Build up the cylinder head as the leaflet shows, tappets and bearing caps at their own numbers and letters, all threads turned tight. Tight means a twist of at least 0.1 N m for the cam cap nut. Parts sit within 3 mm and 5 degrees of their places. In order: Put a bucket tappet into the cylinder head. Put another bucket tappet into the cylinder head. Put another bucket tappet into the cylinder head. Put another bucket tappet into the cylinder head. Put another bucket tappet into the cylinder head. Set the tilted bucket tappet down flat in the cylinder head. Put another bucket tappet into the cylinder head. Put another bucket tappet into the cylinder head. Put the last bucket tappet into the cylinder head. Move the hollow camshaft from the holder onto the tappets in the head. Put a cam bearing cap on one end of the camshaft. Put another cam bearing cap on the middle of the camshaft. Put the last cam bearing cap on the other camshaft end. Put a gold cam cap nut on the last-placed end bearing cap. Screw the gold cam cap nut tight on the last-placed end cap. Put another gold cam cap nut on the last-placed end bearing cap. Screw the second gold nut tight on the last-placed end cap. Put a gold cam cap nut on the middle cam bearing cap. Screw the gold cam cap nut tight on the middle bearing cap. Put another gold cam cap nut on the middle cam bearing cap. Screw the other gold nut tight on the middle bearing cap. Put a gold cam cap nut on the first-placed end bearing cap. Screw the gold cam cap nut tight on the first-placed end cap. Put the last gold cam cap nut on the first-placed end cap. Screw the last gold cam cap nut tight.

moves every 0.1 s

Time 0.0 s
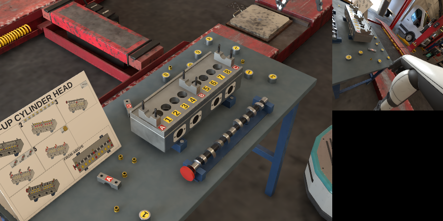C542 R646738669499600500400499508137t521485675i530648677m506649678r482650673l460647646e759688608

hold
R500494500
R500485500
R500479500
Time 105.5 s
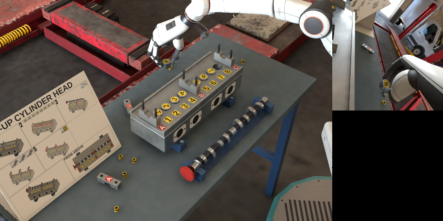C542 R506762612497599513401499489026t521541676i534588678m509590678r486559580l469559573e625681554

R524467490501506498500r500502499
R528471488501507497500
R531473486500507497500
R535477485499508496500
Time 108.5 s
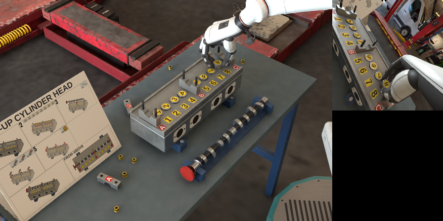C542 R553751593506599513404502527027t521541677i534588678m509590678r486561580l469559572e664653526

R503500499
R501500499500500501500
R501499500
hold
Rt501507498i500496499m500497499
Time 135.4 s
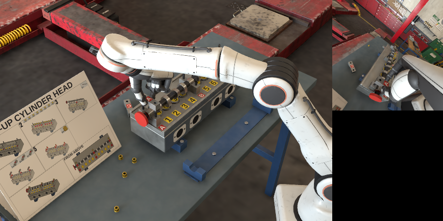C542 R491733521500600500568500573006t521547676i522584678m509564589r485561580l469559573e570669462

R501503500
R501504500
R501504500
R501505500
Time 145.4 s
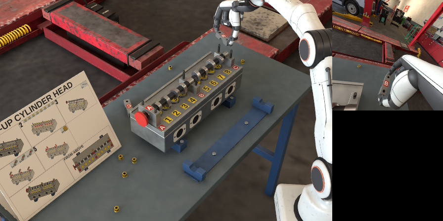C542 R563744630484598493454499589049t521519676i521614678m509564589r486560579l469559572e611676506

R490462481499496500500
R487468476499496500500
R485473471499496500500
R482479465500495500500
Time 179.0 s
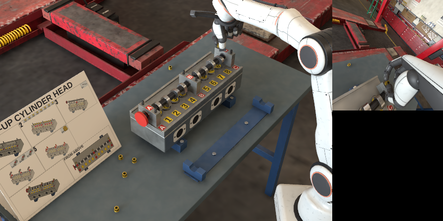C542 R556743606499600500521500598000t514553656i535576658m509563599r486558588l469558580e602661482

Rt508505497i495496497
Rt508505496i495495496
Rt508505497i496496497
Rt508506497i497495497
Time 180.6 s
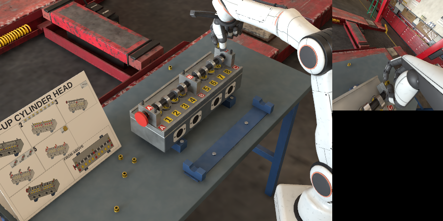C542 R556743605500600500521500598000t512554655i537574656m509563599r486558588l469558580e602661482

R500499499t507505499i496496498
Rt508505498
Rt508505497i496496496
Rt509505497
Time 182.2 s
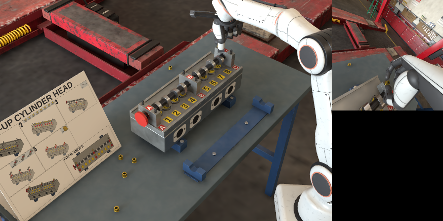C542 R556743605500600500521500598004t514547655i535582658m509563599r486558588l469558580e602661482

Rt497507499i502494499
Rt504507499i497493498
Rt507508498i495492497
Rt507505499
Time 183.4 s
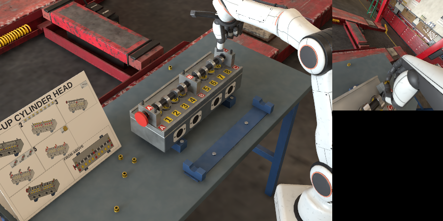C542 R557743606499600500521500598001t523549655i527580658m509563599r486558588l469558580e602661482

Rt502500500i499500500
Rt501497499i499503499
Rt500495499i499505499
Rt497496500i502503500
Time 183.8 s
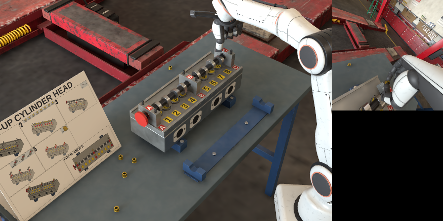C542 R556743605500600500521500598005t525546655i525583657m509563599r486558588l469558580e602661482

Rt492500500i507500500
Rt487504500i511496500
Rt488507500i510494500
Rt494506500i505494500
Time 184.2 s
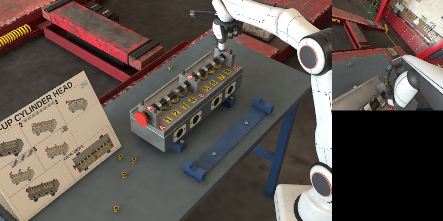C542 R556743605500600500521500598003t514548655i535582657m509563599r486558588l469558580e602661482

Rt502507499i499493498
Rt506508498i495492497
Rt507508498i495493497
Rt507505499i496495498
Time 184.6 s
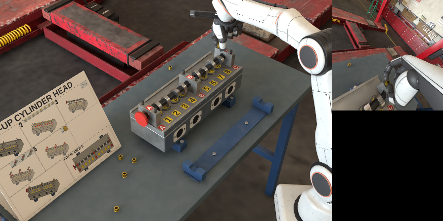C542 R556743605500600500521500598000t511553655i536575657m509563599r486558588l469558580e602661482

Rt508505498i497495497
Rt508505497i496495497
Rt509505496i495496496
Rt509505496i495496496
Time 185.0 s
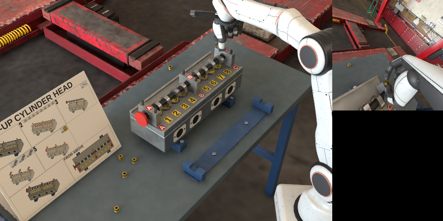C542 R556743606500600500521500598000t516551656i533578658m509563599r486558588l469558580e602661482

Rt509506496i496495496
Rt507507497i496494497
Rt506507497
Rt505507497
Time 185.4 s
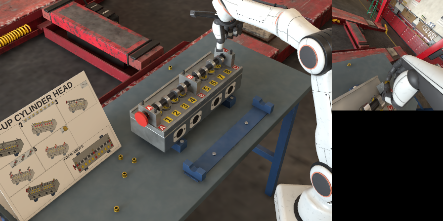C542 R556743605500600500521500598000t523549655i526580658m509563599r486558588l469558580e602661482

Rt502498499i500502499
Rt501495499i499505499
Rt499495500i500504500
Rt494498500i505502500
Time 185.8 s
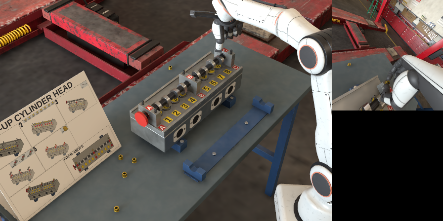C542 R556743605500600500521500598007t525545655i525584657m509563599r486558588l469558580e602661482

Rt488502500i510498500
Rt487506500i512494500
Rt491507500i507494500
Rt499507500i501493499
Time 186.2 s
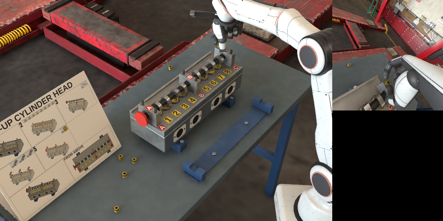C542 R556743605500600500521500598000t510550655i539579657m509563599r486558588l469558580e602661482

Rt505508499i496493498
Rt507508498i495492497
Rt507505499i496495498
Ri496495497
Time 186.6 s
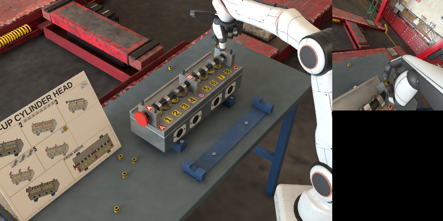C542 R556743605500600500521500598000t512554656i536575657m509563599r486558588l469558580e602661482

Rt508504498i496496497
Rt508505497i495496496
Rt509505496i495495496
Rt509505496i496495496
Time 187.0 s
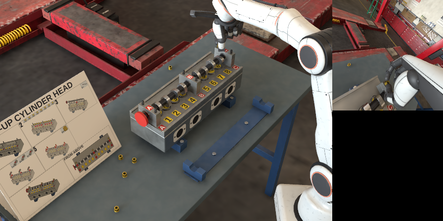C542 R556743605500600500521500598000t517551656i531579658m509563599r486558588l469558580e602661482

Rt508506496i496494496
Rt507507497
Rt507507497
Rt503499499i499501499
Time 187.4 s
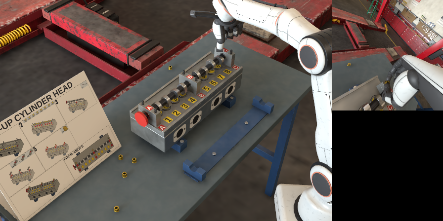C542 R556743605500600500521500598000t523549655i526580658m509563599r486558588l469558580e602661482

Rt502496499i499504499
Rt500495500i499505500
Rt496497500i503503500
Rt490501500i508499500
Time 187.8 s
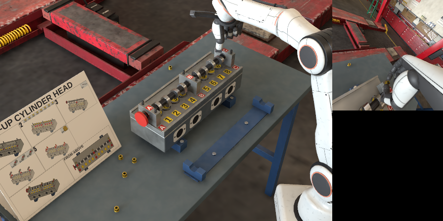C542 R556743605500600500521500598007t524545655i526584657m509563599r486558588l469558580e602661482

Rt487505500i511495500
Rt489506500i509494500
Rt496506500i504494499
Rt503507499i499493498
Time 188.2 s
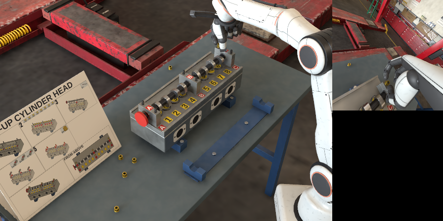C542 R556743605500600500521500598000t510551655i538578657m509563599r486558588l469558580e602661482

Rt507508498i495492497
Rt507506499i495494498
Rt507505499
Rt507505498i496495497
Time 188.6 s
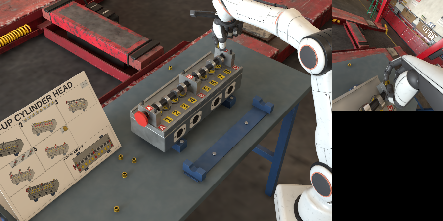C542 R556743605500600500521500598000t513553656i535576658m509563599r486558588l469558580e602661482

Rt508505497i496495496
Rt508505496i495495496
Rt508505496i495495496
Rt509506497i496494496
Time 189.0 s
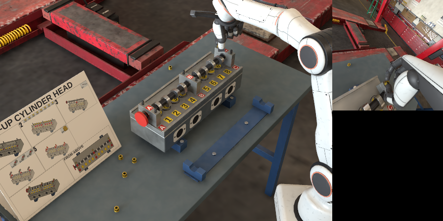C542 R557743606499600500521500598000t518551655i530579658m509563599r486558588l469558580e602661482

Rt509506497i497494496
hold
Rt503500499i498500499
Rt502497499i499503499
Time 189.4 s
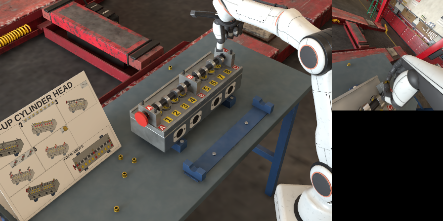C542 R557743605499600500521500598001t524549655i526580658m509563599r486558588l469558580e602661482

Rt501495499i499505499
R500499499t498496500i501503500
Rt493499500i506501500
Rt488503500i511497500
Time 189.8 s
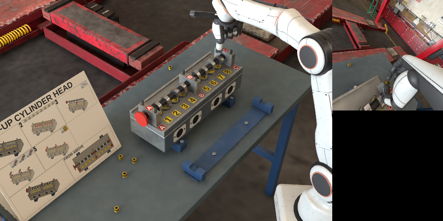C542 R556743605500600500521500598008t522545655i528584657m509563599r486558588l469558580e602661482

Rt488506500i512494500
Rt493507500i506494500
Rt500507500i500493499
Rt505508499i495492498
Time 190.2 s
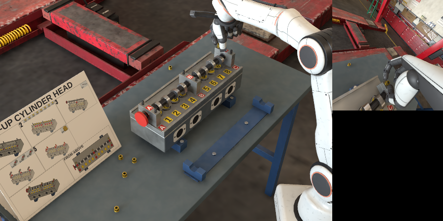C542 R556743605500600500521500598000t511552655i538577657m509563599r486558588l469558580e602661482

Rt507508498i495492497
Rt507505499i496496498
Rt507505498
Rt508505497i496496496
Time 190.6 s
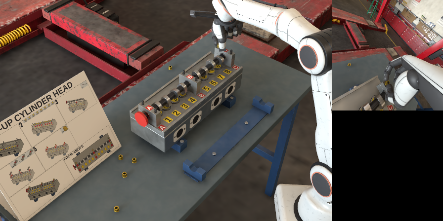C542 R556743605499600500521500598000t514553656i535576658m509563599r486558588l469558580e602661482

Rt508505496i496496496
Rt508505496i495495496
Rt508506496i495495496
Rt508507496i496494496
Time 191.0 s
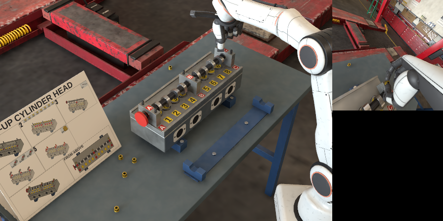C542 R556743606500600500521500598000t520550655i530579658m509563599r486558588l469558580e602661482

Rt507507497
Ri499493497
Rt502498500i499502500
Rt501495499i499505499
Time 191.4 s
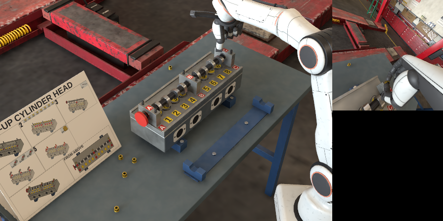C542 R556743606500600500521500598001t525549655i526580658m509563599r486558588l469558580e602661482

Rt499495499
Rt495498500i504502500
Rt490502500i509498500
Rt487506500i511495500
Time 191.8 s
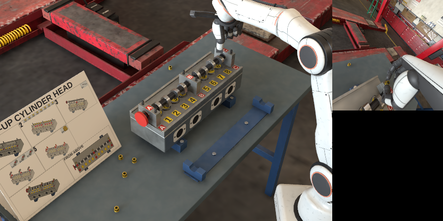C542 R556743605500600500521500598007t519545655i531584657m509563599r486558588l469558580e602661482

Rt490507500i508494500
Rt497506500i503494500
Rt503507499i497493498
Rt506508498i494492497
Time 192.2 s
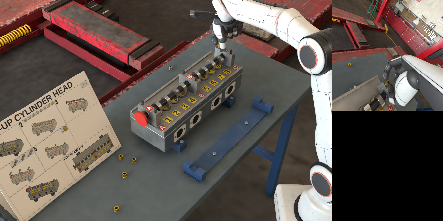C542 R556743605500600500521500598000t511553655i538577657m509563599r486558588l469558580e602661482

Rt507505499
hold
Rt508505498i497495497
Rt508505497i496496496
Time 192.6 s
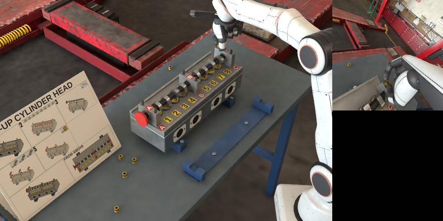C542 R556743605500600500521500598000t514552656i535576658m509563599r486558588l469558580e602661482

Rt509505496i495496496
Rt509505496i495495496
Rt508506496i495494496
Rt508507497
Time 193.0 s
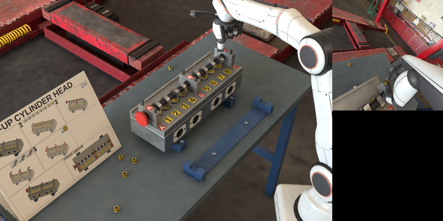C542 R556743606499600500521500598000t520550655i528579658m509563599r486558588l469558580e602661482

Rt507507497
Rt503499500i499501500
Rt502496500i499504500
Rt501495500i499505500
